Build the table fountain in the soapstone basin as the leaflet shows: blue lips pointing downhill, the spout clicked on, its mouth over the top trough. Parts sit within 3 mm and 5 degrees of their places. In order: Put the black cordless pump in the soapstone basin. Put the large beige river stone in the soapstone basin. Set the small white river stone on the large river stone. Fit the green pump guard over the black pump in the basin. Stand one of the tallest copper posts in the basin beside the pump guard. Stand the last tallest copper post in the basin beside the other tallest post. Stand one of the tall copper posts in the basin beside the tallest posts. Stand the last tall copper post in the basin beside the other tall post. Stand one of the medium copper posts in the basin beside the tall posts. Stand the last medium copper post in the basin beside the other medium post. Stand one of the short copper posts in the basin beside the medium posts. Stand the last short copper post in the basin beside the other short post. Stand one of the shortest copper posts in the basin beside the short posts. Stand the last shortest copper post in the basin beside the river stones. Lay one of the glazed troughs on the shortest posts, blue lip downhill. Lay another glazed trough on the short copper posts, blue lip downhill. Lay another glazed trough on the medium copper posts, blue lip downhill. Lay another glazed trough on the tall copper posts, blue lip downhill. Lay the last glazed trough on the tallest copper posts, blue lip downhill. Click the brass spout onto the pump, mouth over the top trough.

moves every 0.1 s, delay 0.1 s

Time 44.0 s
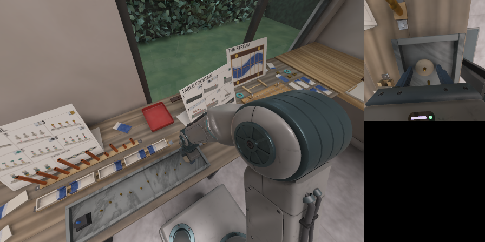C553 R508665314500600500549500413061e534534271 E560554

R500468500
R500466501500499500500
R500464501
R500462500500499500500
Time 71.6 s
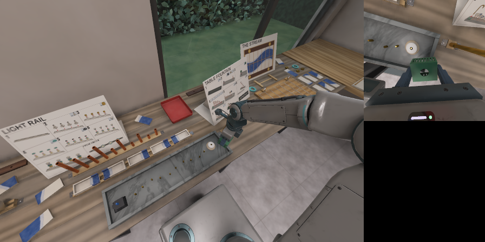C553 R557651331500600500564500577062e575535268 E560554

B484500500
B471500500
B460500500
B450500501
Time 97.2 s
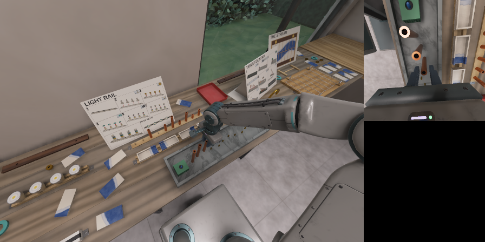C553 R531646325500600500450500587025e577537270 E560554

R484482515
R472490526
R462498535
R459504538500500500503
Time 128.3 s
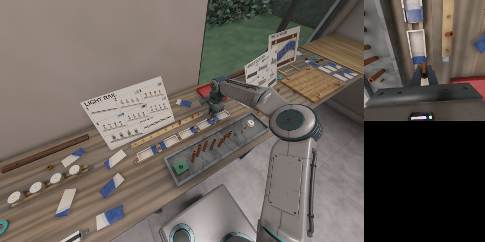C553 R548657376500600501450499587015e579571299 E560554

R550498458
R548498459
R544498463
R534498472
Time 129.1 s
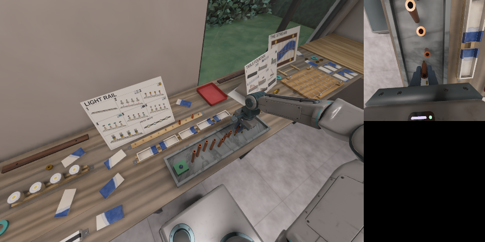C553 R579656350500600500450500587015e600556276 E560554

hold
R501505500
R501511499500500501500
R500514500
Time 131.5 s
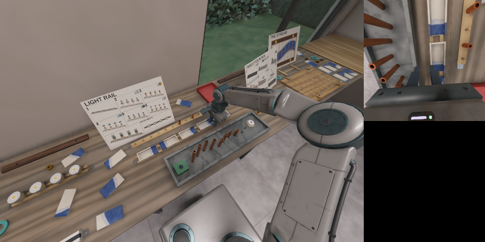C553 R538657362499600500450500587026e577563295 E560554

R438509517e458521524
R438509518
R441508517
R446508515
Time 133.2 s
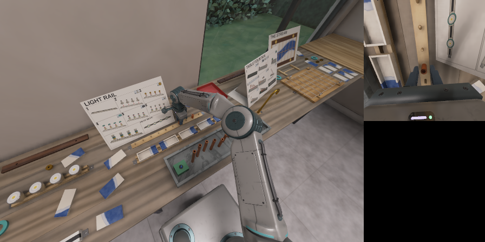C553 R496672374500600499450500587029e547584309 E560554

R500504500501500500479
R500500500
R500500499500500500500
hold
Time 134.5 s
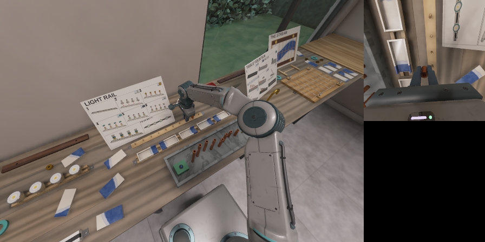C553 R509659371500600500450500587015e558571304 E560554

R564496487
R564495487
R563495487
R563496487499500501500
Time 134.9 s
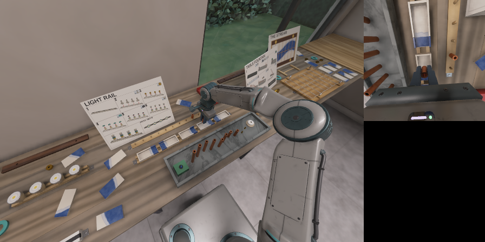C553 R539657365500600500450500587015e580563294 E560554

R564496486
R564496486
R564496487
R562497487
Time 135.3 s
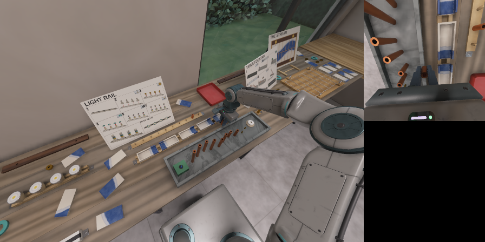C553 R562656360499600500450500587015e591560287 E560554

R559502488
R553508489
R535515493e519510492
R517518496
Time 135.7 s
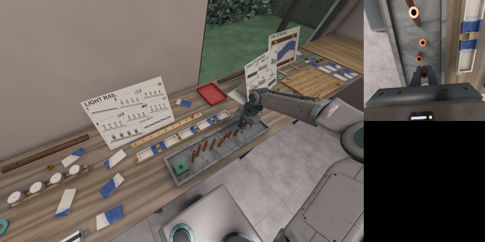C553 R587657356499600500450500587015e602560278 E560554

R505512499
hold
hold
R500504500
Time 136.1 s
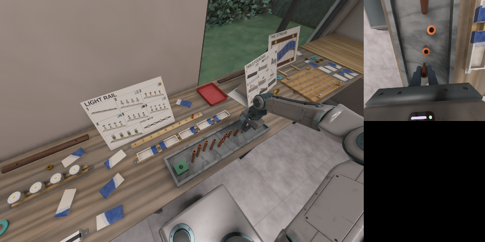C553 R592662355500600500450500587015e606564278 E560554

R500510500
R500512500
R500510499
R499509499
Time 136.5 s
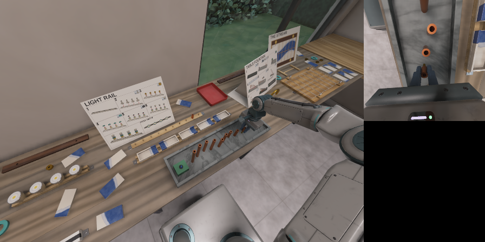C553 R592665355500600500450500587015e606565279 E560554

R499510500
R500510500
R500508500
R500504500
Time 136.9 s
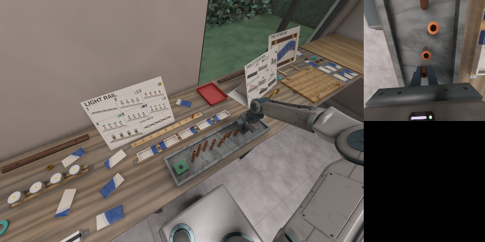C553 R592669355500600500450500587015e606567280 E560554

hold
R500501500
hold
R500501500500500500511
hold
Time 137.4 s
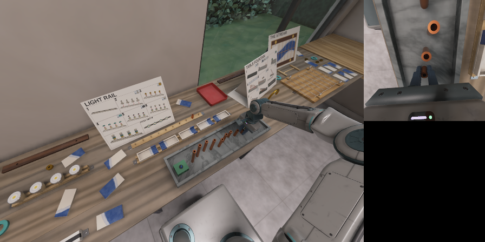C553 R592670355500600500450500587015e606568281 E560554

R500498500
R501488500
R500477500
R497471501
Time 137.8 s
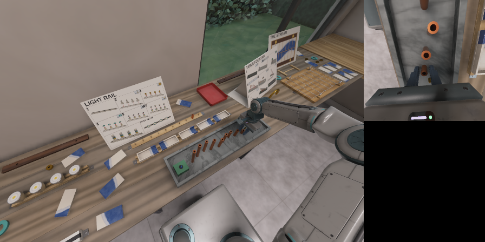C553 R592667355500600500450500587026e606567280 E560554

R492470503
R479476509
R464483516
R451493522
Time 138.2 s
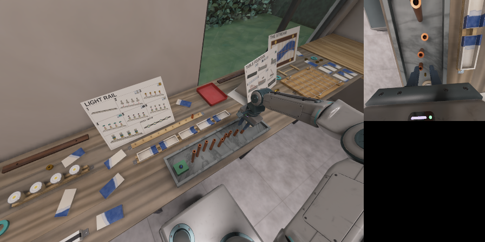C553 R583656358500600500450500587026e600561281 E560554

R445500524
R442504525
R441505525500500500503
R440505525e465518528
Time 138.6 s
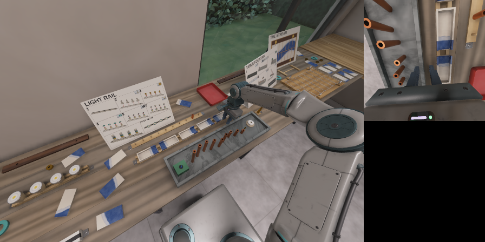C553 R562656367499600499450500587026e591564289 E560554

R440505525501500499500e463520527
R441505526
R441505525
R444506524
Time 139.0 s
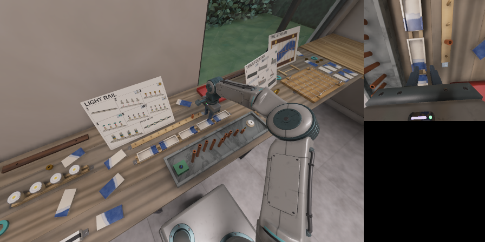C553 R534658379500600500450500587029e570575304 E560554

R450507521
R464511515
R479513508
R492509504
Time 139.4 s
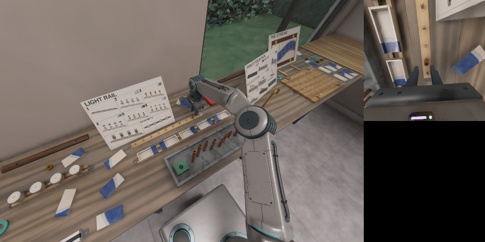C553 R518663386500600499450500587029e556584309 E560554

hold
hold
hold
hold
R500512499
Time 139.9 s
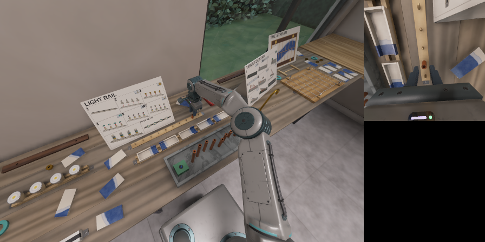C553 R517663386500600500450500587029e555585310 E560554

R500523499
R500527499
R500521500
R500512499
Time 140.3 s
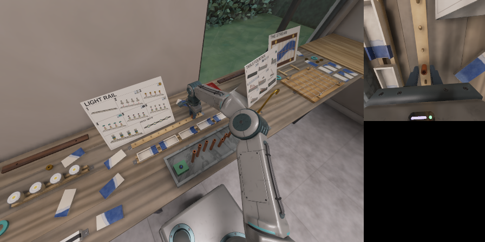C553 R517672386500600500450500587029e555588310 E560554

R500504500500500500479
hold
hold
hold
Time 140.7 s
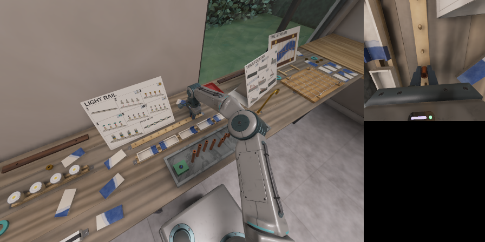C553 R517674386500600500450500587015e555590311 E560554

R500498500
R500489500
R502479499
R511475496
R524477493
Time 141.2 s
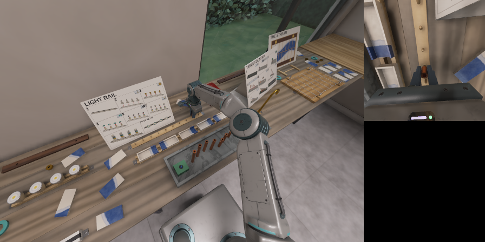C553 R518668386500600500450500587015e555588310 E560554

R539485489
R551492485e542480485
R557497483e545483483
R558498482e543485482
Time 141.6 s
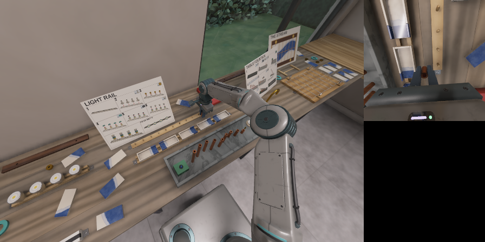C553 R535663381500600500450500587015e568579306 E560554

R557498482
R558498482
R558497482
R558498482
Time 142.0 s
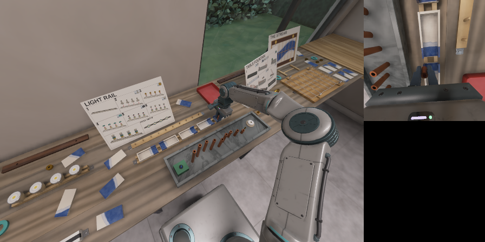C553 R560663374500600500450500587015e585573298 E560554

R557498483
R557498483
R554498483500501500500
R549498485
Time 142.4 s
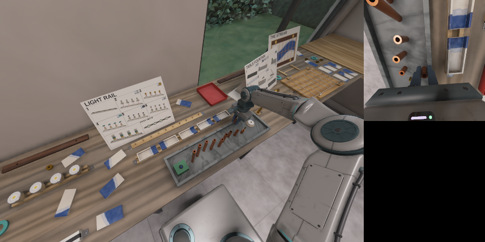C553 R584662367500600500450500587015e598569289 E560554

R537499489
R525499493
R512500496
hold
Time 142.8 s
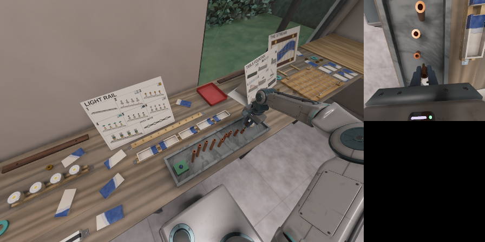C553 R598662362500600500451500587015e605569282 E560554

hold
hold
R499504500
R499509500
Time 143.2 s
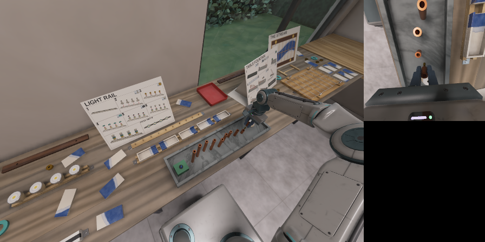C553 R598662362501600500451500587015e605569282 E560554

R499512500
R500511500
R500510499
R500510500
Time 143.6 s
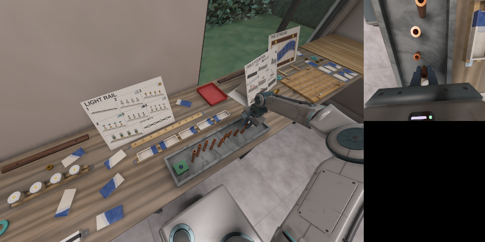C553 R598666362501600500451500587015e606571283 E560554

R500510500
R500509500
hold
hold
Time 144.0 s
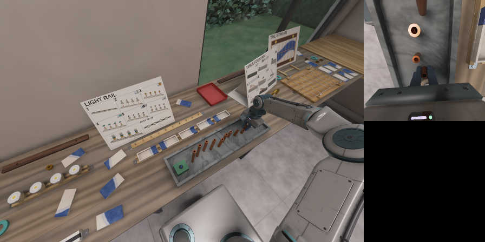C553 R598670362501600500451500587015e606573284 E560554

R500501500
hold
R500501500500500501511
R500500500
R500498500
R500489500
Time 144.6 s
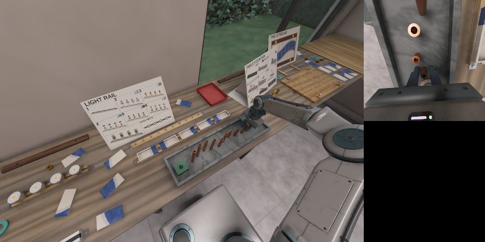C553 R598670362500600500451500587026e606573284 E560554

R500480500
R498474502e498490495
R492475506500500500512e495493499
R479484516e487500511
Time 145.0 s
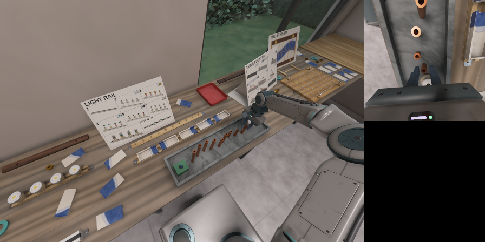C553 R598662363500600500451500587031e605569283 E560554

R466493526500499500511e479508522
R457502533
R455507534500500499510
R457508532
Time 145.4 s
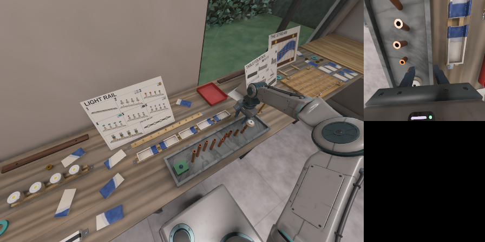C553 R585659372499600500450499587049e598572290 E560554

R461507529500500500504
R471505522
R481503515
R490501508
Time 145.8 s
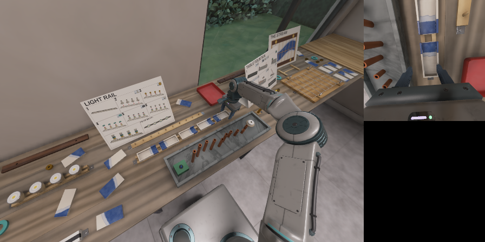C553 R569662384500600500450500587063e585581301 E560554

hold
R500500500
hold
hold
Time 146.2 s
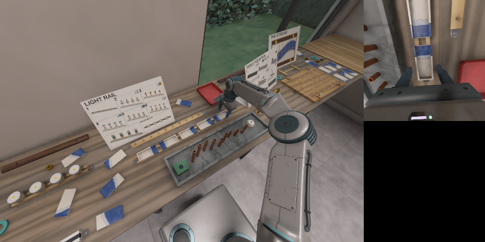C553 R567662386500600500450500587063e583582303 E560554

hold
R500510500
R500520500
R500524501
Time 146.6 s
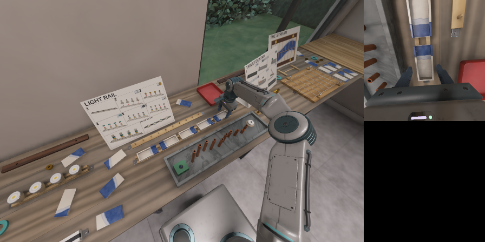C553 R567666386500600500450500587063e583584303 E560554

R500519500
R500511500
R500504500500500499479
hold
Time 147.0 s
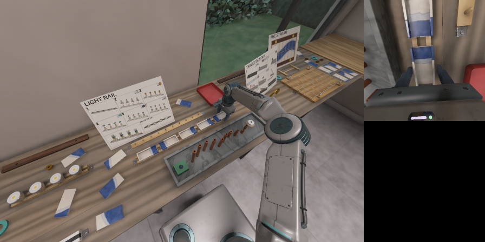C553 R567672387500600500450500587051e582587304 E560554

R500499500500500500500
hold
R501498499
R500488499500501500500
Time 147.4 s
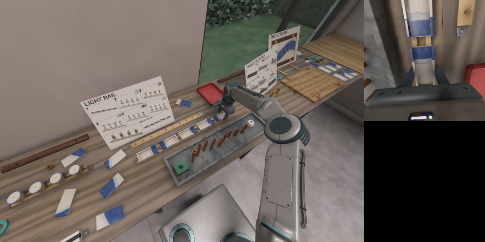C553 R567672387500600500450500587049e582587304 E560554

R501477499500504500490
R504474496500512500500
R508478492500521500500
R510484490500527500500e508483491
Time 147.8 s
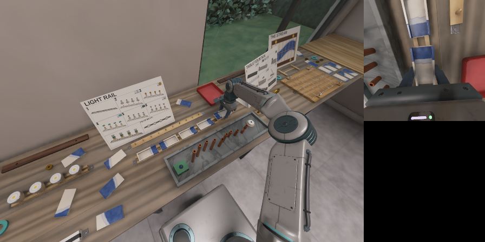C553 R568664385500600500461500592049e583583303 E560554

R511487490500530500500e508485491
R511490489500532500500
R512491488500533499500
R512492487500535499500
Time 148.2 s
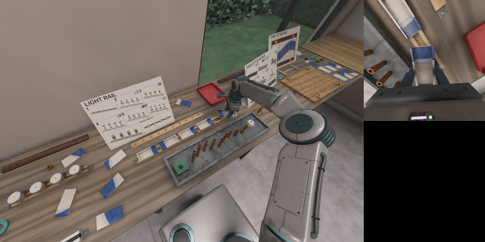C553 R572659381500600500505500600049e585576299 E560554

R513493488500537500500
R514494487500539500500
R515495486500540500500
R514495485500541499500
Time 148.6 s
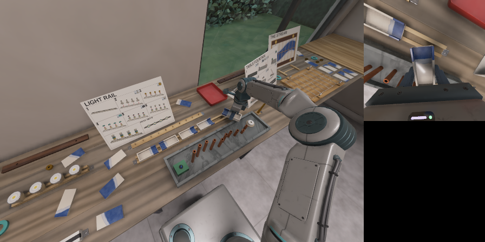C553 R579656375500600500562500578049e587567293 E560554

R514494486500541499500
R514494486500541500500
R515495486500542500500
R515495485500542500500
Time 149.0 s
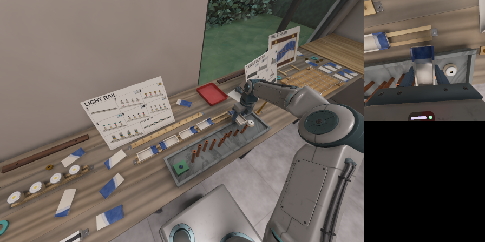C553 R584655370500600500593500536049e586561290 E560554

R514495486500541499500e499487490
R514495485500540499500
R514496486500540500500
R513498487500538500500
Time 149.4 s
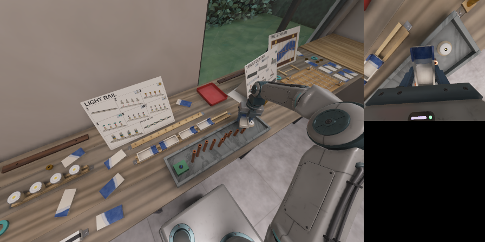C553 R590653364500600500597500477049e585556286 E560554

R512500488500535500500
R509504491500526499500
R506507493500517499500
R502506497500508500500
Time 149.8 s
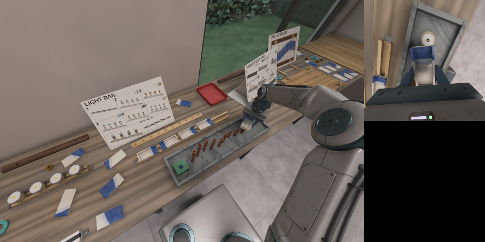C553 R595654359500600500578500437049e583552285 E560554

R501502499500503500500
hold
hold
R500506499
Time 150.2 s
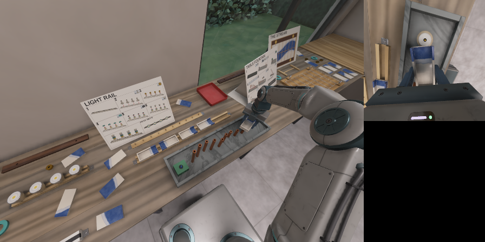C553 R595655359500600500574500433049e583552285 E560554

R500512498
R499514499
R499512500
R500511500
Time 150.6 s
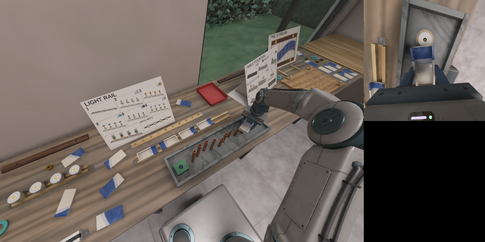C553 R595660359500600500574500433049e583554286 E560554

R501510499
R500506500
hold
hold
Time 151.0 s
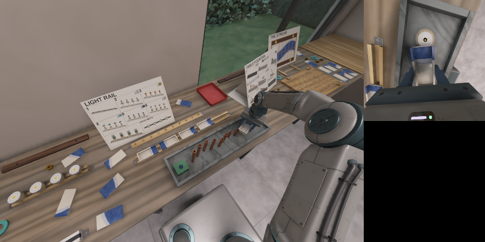C553 R595663359500600500574500433049e584556287 E560554

R500501499500500500510
R500499499
R500489500
R499478500500499500500
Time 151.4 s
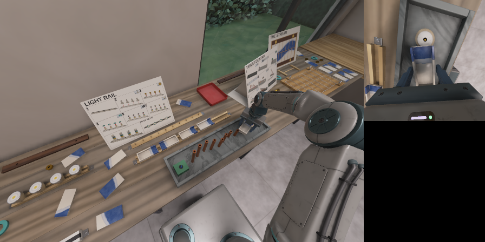C553 R595663358500600500574500433059e584556287 E560554

R489475498500492501500
R476479496500483501500
R461488493500472500500
R450496491500464500500
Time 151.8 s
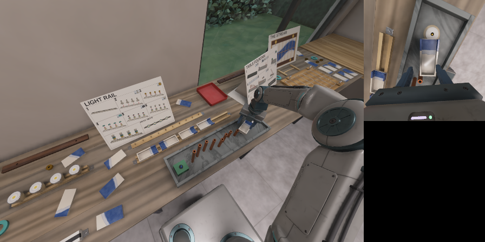C553 R586653357500600500588500452059e580549283 E560554

R445502490499461500500
R445503490499460501500
R445503490500460501500
R445503490500460501500
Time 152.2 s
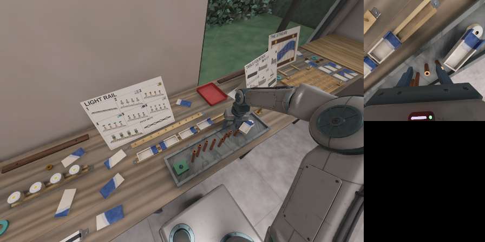C553 R563654352500600500600500509059e575546282 E560554

R444503490500460500500
R444503490500460500503e490502506
R444502490500460501500
R445503490500461501500
